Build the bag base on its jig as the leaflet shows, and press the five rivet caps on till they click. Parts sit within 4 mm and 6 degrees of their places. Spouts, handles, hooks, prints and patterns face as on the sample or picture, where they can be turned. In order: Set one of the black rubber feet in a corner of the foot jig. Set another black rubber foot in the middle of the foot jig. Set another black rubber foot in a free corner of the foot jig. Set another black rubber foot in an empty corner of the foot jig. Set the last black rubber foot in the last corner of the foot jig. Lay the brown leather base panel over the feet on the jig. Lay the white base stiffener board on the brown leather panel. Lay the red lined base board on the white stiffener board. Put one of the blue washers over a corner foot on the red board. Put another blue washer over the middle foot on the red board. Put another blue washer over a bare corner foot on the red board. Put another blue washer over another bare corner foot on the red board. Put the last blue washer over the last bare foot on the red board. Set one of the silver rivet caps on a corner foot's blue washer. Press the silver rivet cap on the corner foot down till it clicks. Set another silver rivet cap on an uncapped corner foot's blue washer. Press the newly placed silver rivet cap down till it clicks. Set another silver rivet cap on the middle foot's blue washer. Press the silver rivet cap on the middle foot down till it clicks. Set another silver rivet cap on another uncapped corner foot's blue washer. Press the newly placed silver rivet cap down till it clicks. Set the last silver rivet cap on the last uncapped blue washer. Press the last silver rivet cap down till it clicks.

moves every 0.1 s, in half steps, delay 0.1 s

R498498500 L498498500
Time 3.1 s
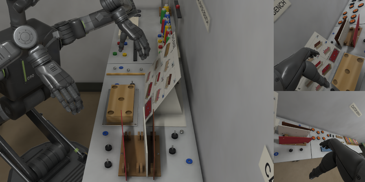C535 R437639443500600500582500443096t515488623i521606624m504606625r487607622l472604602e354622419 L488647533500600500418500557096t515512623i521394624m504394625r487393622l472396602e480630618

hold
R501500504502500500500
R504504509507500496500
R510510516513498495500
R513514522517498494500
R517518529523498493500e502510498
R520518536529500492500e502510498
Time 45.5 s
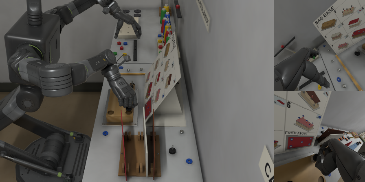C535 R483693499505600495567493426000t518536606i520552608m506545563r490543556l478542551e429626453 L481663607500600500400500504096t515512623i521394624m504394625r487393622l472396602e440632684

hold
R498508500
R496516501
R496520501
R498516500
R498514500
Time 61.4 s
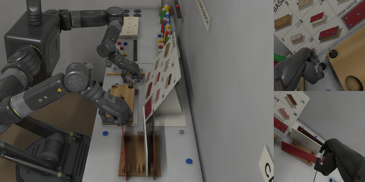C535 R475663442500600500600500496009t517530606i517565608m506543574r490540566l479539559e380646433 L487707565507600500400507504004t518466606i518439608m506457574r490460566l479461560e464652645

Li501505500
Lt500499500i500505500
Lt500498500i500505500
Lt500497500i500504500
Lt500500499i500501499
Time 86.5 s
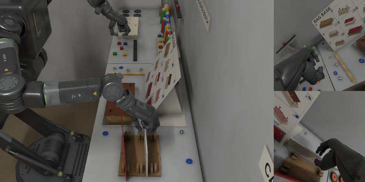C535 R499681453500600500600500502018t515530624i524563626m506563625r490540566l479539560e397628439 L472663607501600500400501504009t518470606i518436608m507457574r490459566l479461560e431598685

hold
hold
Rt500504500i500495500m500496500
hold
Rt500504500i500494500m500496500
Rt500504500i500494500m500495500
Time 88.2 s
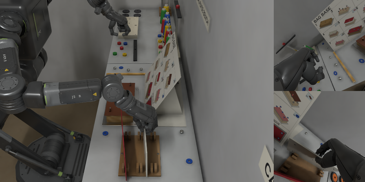C535 R499680453500600500600500503000t515538624i523553625m506553624r490540561l479539555e397628439 L472663607501600500400501504009t518470606i518436608m507457574r490459566l479461560e431598685

R498448502
R498438502r500501497l500501498
R498434502
R491440514500500498500
R481450533500500492500r499501499l500501499
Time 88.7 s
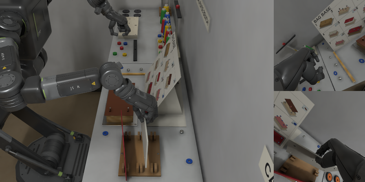C535 R499667453500600500600500503000t515538624i523553626m506553624r490541558l479540553e398626439 L472663607501600500400501504009t518470606i518436608m507457574r490459566l479461560e431598685

R468468550499502478500
R460488558499504457500
R458502559499502449500r500501499l500501499
R466506549502500452500
R474506539501500459500
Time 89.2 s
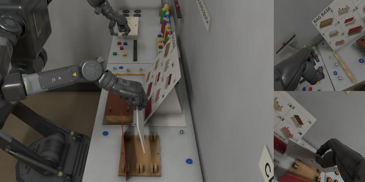C535 R492663465529596498596471501000t515538624i523553626m506553624r490542557l478542551e384621435 L472663607501600500400501504009t518470606i518436608m507457574r490459566l479461560e431598685

R478506531500500463500
R480506531500500463500
R482506529500500463500
R482504529500500463500
R482504529502502461500
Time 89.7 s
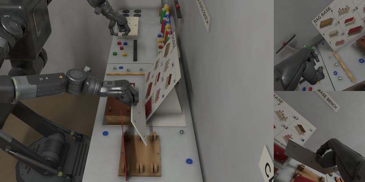C535 R488665473558581498581442501000t515538624i523553626m506553624r490542556l478542551e375619434 L472663607501600500400501504009t518470606i518436608m507457574r490459566l479461560e431598685

R480506531500502455500
R479508535499500451500
R478510540500500445500
R475512544501500440500e524578517
R472514549500502436500e530592526
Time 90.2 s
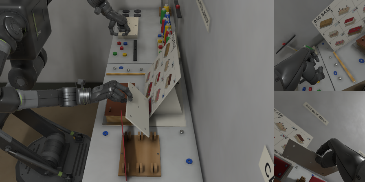C535 R483667481586551498551414500000t515538624i523553626m506554625r490542556l478542551e376627435 L472663607501600500400501504009t518470606i518436608m507457574r490459566l479461560e431598685

R472514551498502435500
R471516556498502435500
R467518563498502437500
R458520579499500451500
R450522597500500465500
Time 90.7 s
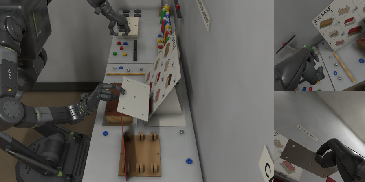C535 R476670495600499496499400500000t515539624i523553626m506554625r490542556l478542551e383652445 L472663607501600500400501504009t518470606i518436608m507457574r490459566l479461560e431598685

R444522607500500482500
R441526612
R446538600
R457550583
R476550548
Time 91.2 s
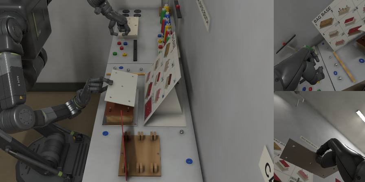C535 R462678521599488496488401500000t515539624i523553626m506554625r490542556l478542551e384672460 L472663607501600500400501504009t518470606i518436608m507457574r490459566l479461560e431598685

R490542521
R498526502
hold
hold
hold
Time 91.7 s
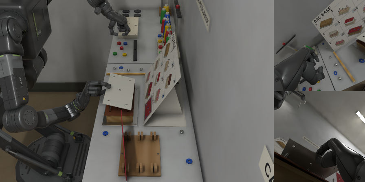C535 R460685525599488496488401500000t515539624i523553626m506554625r490542556l478542551e384677466 L472663607501600500400501504009t518470606i518436608m507457574r490459566l479461560e431598685

hold
hold
R502498498
Rt503516494i498488495m500491496r500501499
hold
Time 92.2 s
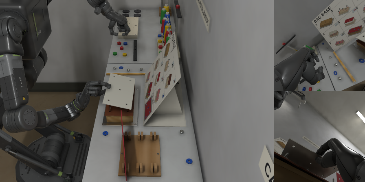C535 R460685525599488496488401500000t515539624i523553626m506554625r490542556l478542551e384677466 L472663607501600500400501504009t518470606i518436608m507457574r490459566l479461560e431598685

hold
R500504500501500494500
R500508500502498491500
R500510500502498489500
R502510498502498489500
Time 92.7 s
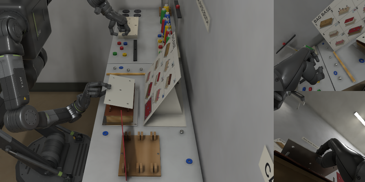C535 R460686525599484497484401499000t515538624i523552626m507554626r490543556l478542551e385678468 L472663607501600500400501504009t518470606i518436608m507457574r490459566l479461560e431598685

R500510500502498489500
R500510500502498489500
R500510500502498491500
R502510500502498491500
R502510500502498489500
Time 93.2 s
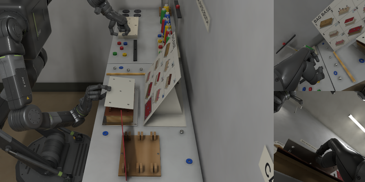C535 R461689525597476498476403498000t515538624i523552626m507554626r490543556l478542551e386680471 L472663607501600500400501504009t518470606i518436608m507457574r490459566l479461560e431598685

R500510498502498489500
R500506500i498489495m499490494
hold
hold
hold
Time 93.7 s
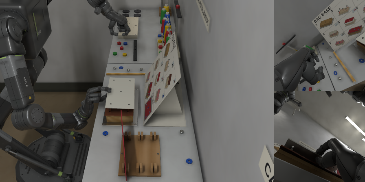C535 R461690525596471499471404496000t515538624i525552625m507554625r490543556l478542551e388682474 L472663607501600500400501504009t518470606i518436608m507457574r490459566l479461560e431598685

R500498500502502500500i496491496
R498498498504504501500
R498498500506504501500e490508508
R498498500506504501500t503516494i497489496
R500500500505502503500
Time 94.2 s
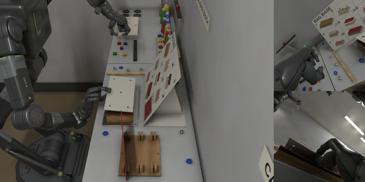C535 R461690525596472496472404494000t515538624i523553626m507554625r490543556l478542551e387683475 L472663607501600500400501504009t518470606i518436608m507457574r490459566l479461560e431598685

R500502498501502506500
R500504498499500506500
R500506500500500508500
R500506500500500508500
R500504500501500512500
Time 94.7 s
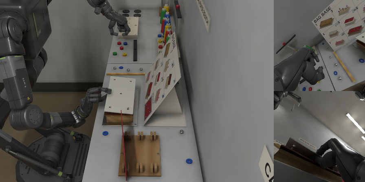C535 R461692525597478495477403493000t516538624i523553626m507554625r490543556l478542551e385683475 L472663607501600500400501504009t518470606i518436608m507457574r490459566l479461560e431598685

R500500498501498533500
R500498498502496553500
R498498498501496543500
R498498500500498518500
R500500500
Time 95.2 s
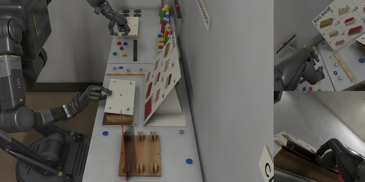C535 R461694525600507497506401492000t515537624i523552626m507553624r490543556l478542551e380678466 L472663607501600500400501504009t518470606i518436608m507457574r490459566l479461560e431598685

hold
hold
R498496500501498514500t502515495i499492497m499493497
R498494500503498530500t501506498i500497499m499497499
R498492498502498536500t500499500i500501500m500501500
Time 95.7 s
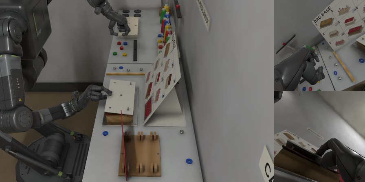C535 R461694525599513498513401492000t515537624i523552626m507553625r490543556l478542551e379678466 L472663607501600500400501504009t518470606i518436608m507457574r490459566l479461560e431598685

R496492499501498533500
R494492499501498524500t500499500i500502500m501502500
R492492500500498516500i499503500m500503500
R488496501500498510500t500497499i499505500m500505500r500500501
R485500499499500506500t500494499i500510500m500507500r500499502l500500503
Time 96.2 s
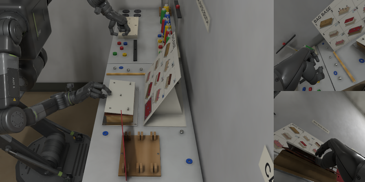C535 R459693525593536500536407492009t515533624i522555626m507557625r490543556l478542551e376672459 L472663607501600500400501504009t518470606i518436608m507457574r490459566l479461560e431598685

R477500499500500508500t501493500i501508500m500506501r500498506l501498505
R471494500500500508500t501495500r500499504l500499503
R479484498t500499500r500497504l501498505
R494472493500500502500t500503500m499501500r500498504
R511458467
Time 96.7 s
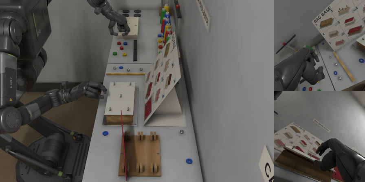C535 R454690524591541500540409491021t515527624i523563626m507563625r490539563l479539558e373670456 L472663607501600500400501504009t518470606i518436608m507457574r490459566l479461560e431598685

R524450435l500500502
R532454405r500501501
R538462387500500502500r500501501
R541468380498498517500r500501501
R541468382497496533500r500500501
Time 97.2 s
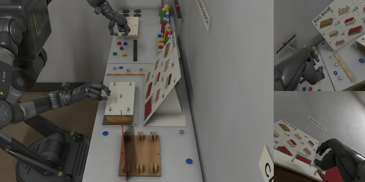C535 R461681504591542500542410492019t516530624i523563626m506563625r490540565l478539560e373654444 L472663607501600500400501504009t518470606i518436608m507457574r490459566l479461560e431598685

R540466393494494548500
R537470408494492557500
R533472419495494561500
R529476426495494559500
R523480438495494552500
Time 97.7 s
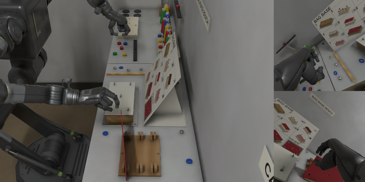C535 R470675477559581502581441499019t516530624i523563626m506563625r490540566l478539560e369611433 L472663607501600500400501504009t518470606i518436608m507457574r490459566l479461560e431598685

R521482446496494546500e506434507
R520484451497496544500e523426509
R521484448497496542500e552400521
R527482445497494540500e583366543
R529482446497494540500e615346573
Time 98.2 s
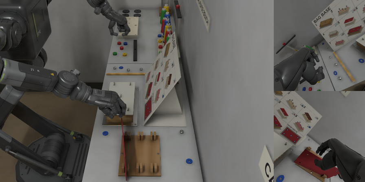C535 R473672464529596501596471504019t516530624i523563626m506563625r490540566l478539560e373595436 L472663607501600500400501504009t518470606i518436608m507457574r490459566l479461560e431598685

R532488442497494540500
R532490433498496537500
R525498447497498525500
R512506471
R499508488
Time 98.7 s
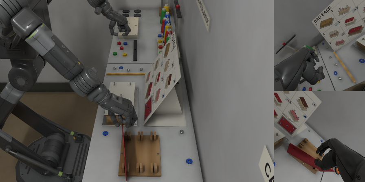C535 R480672449500600500600500509019t516530624i523563626m506563625r490540566l478539560e405566457 L472663607501600500400501504009t518470606i518436608m507457574r490459566l479461560e431598685

hold
hold
hold
hold
hold
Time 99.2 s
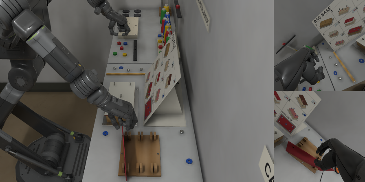C535 R479672448500600500600500509019t516530624i523563626m506563625r490540566l478539560e405567457 L472663607501600500400501504009t518470606i518436608m507457574r490459566l479461560e431598685

hold
R497498503
hold
hold
hold
R500506502
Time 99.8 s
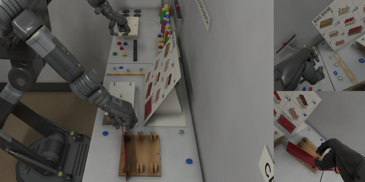C535 R479672449500600499600500509019t516530624i523563626m506563625r490540566l478539560e404567457 L472663607501600500400501504009t518470606i518436608m507457574r490459566l479461560e431598685

R500518502
R498526500
R500528500
R498526500
R498520502
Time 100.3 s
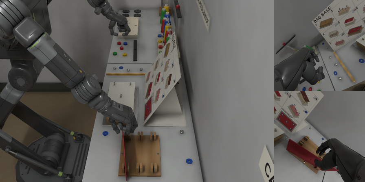C535 R479678449500600499600500508019t516530624i523563626m506563625r490540566l478539560e405571454 L472663607501600500400501504009t518470606i518436608m507457574r490459566l479461560e431598685

R498512502
hold
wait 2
Rt499504500i500494500m500495500
hold
Rt500504500i500494500m500495500
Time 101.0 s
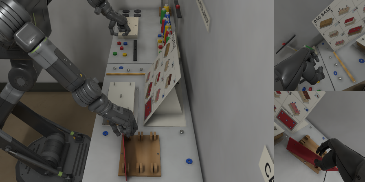C535 R479681449500600499600500509017t515530624i523562626m506562625r490540566l478539560e405574452 L472663607501600500400501504009t518470606i518436608m507457574r490459566l479461560e431598685

Rt500504500i500494500m500495500
Rt500504500i500494500m500495500
Rt500504500i500494499m500495500
Rt500504500m500495500
Rt500501500m500499500
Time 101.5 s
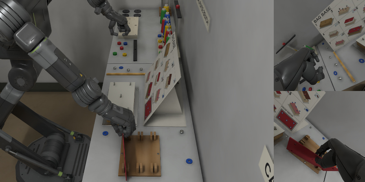C535 R479681449500600499600500508002t515537624i524553626m506554626r490540566l478539560e405574452 L472663607501600500400501504009t518470606i518436608m507457574r490459566l479461560e431598685

Rt501507497i499495498m500498498r500500499l500500499
Rt502514495i498492497m500495496r500500497l501500497
Rt502518493i497490496m499492495
Rm499493496r500500497l501501497
R498490502i497490496r500500497l501500498
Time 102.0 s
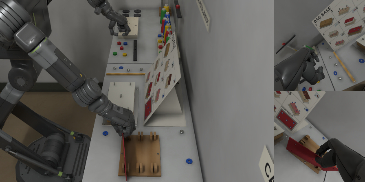C535 R479681449500600499600500508000t515539624i524552625m506552624r490540563l479539557e405574452 L472663607501600500400501504009t518470606i518436608m507457574r490459566l479461560e431598685

R498478502r500500497l500500498
R498462502r500500497l500500498
R498450502
R498438502r500501497l500501498
R499430504
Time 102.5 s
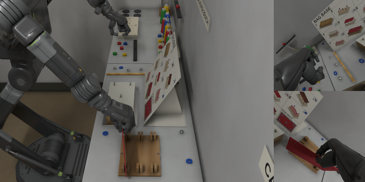C535 R479675449500600500600500508000t515539624i523551626m506552624r491540559l479540554e404569455 L472663607501600500400501504009t518470606i518436608m507457574r490459566l479461560e431598685

R493432514502500489500
R483444533501502469500m500493497r499501499l500501498
R475464544501502457500
R475484544501502457500 L495496497500500500500
R482498537502502461500r500502499e387638417
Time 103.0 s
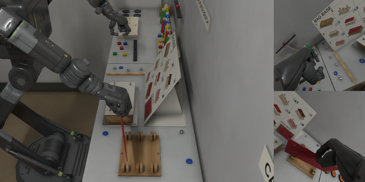C535 R477661454518598500598482507000t515539624i523551625m506552625r490541557l478541551e385568449 L472663607501600500400501504009t518470606i518436608m507457574r490459566l479461560e431598685

R489504535502502463500e411636442
R493504534501502467500e437614465
R495504532501502469500e459586480
R494504528499502469500e477560491
R492508528499500467500
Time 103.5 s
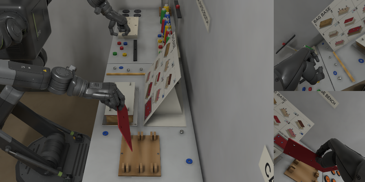C535 R475661462547588500588453505000t515539624i523551625m506552625r490543556l478542551e365598435 L472663607500600500400501504009t518470606i518436608m507457574r490459566l479461560e431598685

R488510529500500463500
R487510534501502459500 L500498502
R486514538502502454500
R487516542501502449500
R486518546500502443500
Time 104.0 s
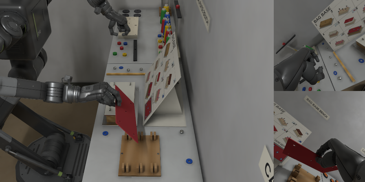C535 R474663470574568499568426503000t515539624i523551625m506552625r490543556l478542551e365609434 L472663607501600500400501504009t518470606i518436608m507457574r490459566l479461560e431598685

R486518548501502440500
R485520551501502438500
R485522553501504440500
R484524557501504440500
R485524563501504440500
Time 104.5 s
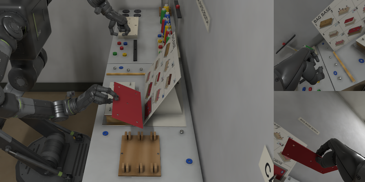C535 R471667482597523498523403502000t515539624i523551625m506552625r490543556l478542551e378632436 L472663607501600500400501504009t518470606i518436608m507457574r490459566l479461560e431598685

R481528580501502449500
R477530599501502469500e544596560
R474532612501502485500e536580560
R473532617
R471534611
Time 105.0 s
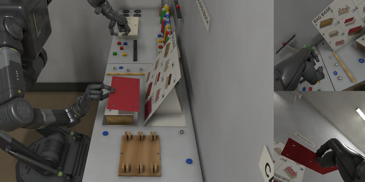C535 R466673504599488496488401501000t515539624i523551625m506552625r490543556l478542551e390658450 L472663607500600500400500504009t518470606i518436608m507457574r490459566l479461560e431598685

R473540600
R481540572
R490538539
R499528513
R500514502
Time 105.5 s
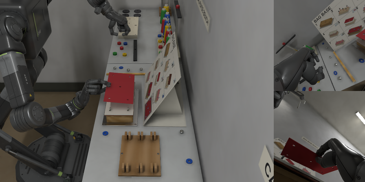C535 R460683525599487495487401501000t515539624i523551625m506553625r490543556l478542551e393673464 L472663607500600500400500504009t518470606i518436608m507457574r490459566l479461560e431598685

hold
hold
hold
hold
R502500498
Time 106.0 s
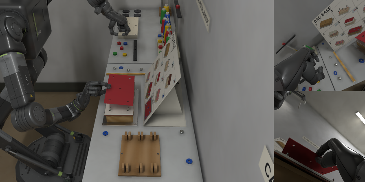C535 R460685525599488496488401501000t515539624i523551625m506553625r490543556l478542551e393674465 L472663607500600500400500504009t518470606i518436608m507457574r490459566l479461560e431598685

Rm499492496
hold
R500498498
hold
hold
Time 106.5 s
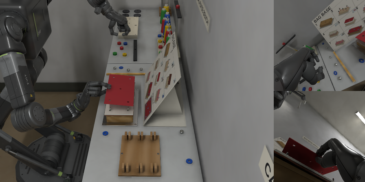C535 R461685525599488496488401501000t515539624i523551625m506552625r490543556l478542551e393674465 L472663607500600500400500504009t518470606i518436608m507457574r490459566l479461560e431598685

R500506500502500500500
R500514500503500497500
R500518500e491516516
R500516500503502497500e485518516
R500516500503502497500e485518518
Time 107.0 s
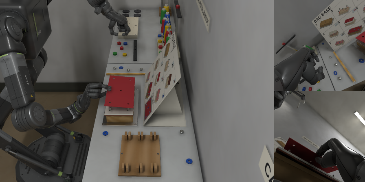C535 R461688525599486495486401499000t515539624i523551625m506552625r490543556l478542551e391676467 L472663607500600500400500504009t518470606i518436608m507457574r490459566l479461560e431598685

R500516500e487516515
R500512500502500502500e486510509
R500506500501500506500e486504501
R500502500502500508500e489500496
R500502500500500508500
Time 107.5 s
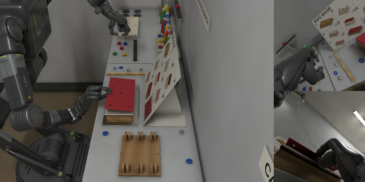C535 R461691525599489494488401497000t515539623i523551626m506553625r490543556l478542551e388679469 L472663607501600500400501504009t518470606i518436608m507457574r490459566l479461560e431598685

R500502500500500508500
R502502500500500510500
R502504498500500520500
R502504498502498526500
R500502498500498520500
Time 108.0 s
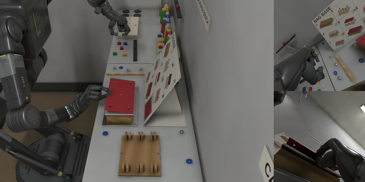C535 R461692525600503495502400496000t515540623i523552626m506553625r490543556l478542551e386677466 L472663607501600500400501504009t518470606i518436608m507457574r490459566l479461560e431598685

R500502500500500510500t502515494i498490496m499491495
R500502500
hold
hold
R500498500501500514500t501508498i499495499m500496498 Lt499506502i499495500
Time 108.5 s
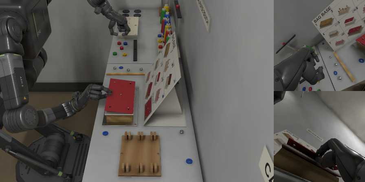C535 R461692525600507495507400496000t515540623i523552626m505553625r490543556l478542551e385676465 L472663607501600500400501504009t518470606i518436608m507457574r490459566l479461560e431598685

R498496498501498531500t501500500i499500500m501500500 Lt499508501i499493500
R496492499502498534500t500499500i500501500m500501500
R496492499501498531500t500499500i500503500m500502500 Lt500503499
R494492501501500524500t500499499i501505501m499503500
R490494500502500518500t500499499i500505500m500503500
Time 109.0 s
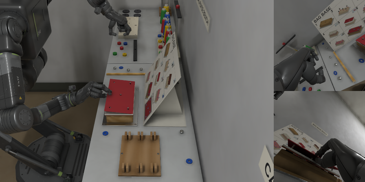C535 R460692525595530496530405495002t514536624i523551626m506554625r490543556l478542551e383672459 L472663607500600500400500504020t517478607i517429608m507457574r490459566l479461560e431598685

R488496501501500512500t500493499i501514499m500508500r500499504l500499503
R486500501500498508500t501492500i501515498
R480498500499500506500t501491500i501510499m501505500r500497504l501498506
R473496498502500508500t501492501i500503500m501502500r500499505
R480486494t500499501i500498500r500499505l500500503 L500494498
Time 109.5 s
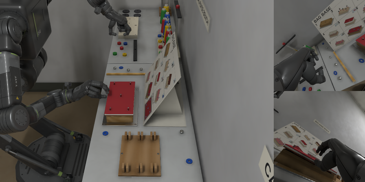C535 R456692525592539496539408495022t515527624i524566625m506563625r490540560l479540556e380670457 L472663607501600500400501504020t517478606i517429608m507457574r490459566l479461560e431598685

R492476483t500504501r500500504l500500502 L499492494
R504466454i500499500l500500502 L498502482
R511462422e495426442 L497520470
R515460394r500500501e491400430 L497538460e540508458
R518458379498500502500e485382432 L496550454
